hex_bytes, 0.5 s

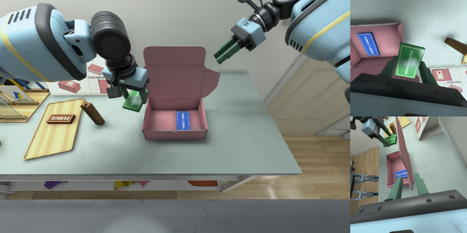R 149 236 431, -70 71 -10, -2 12 99, 32. L -137 325 327, -2 99 15, -96 -6 26, 57. Base. Head 0 53. Camera 1285, 0 80 60, 100 0 0

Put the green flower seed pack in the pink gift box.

800800800800800800B4678A43EBF886B9BD4E27F0800800800800800
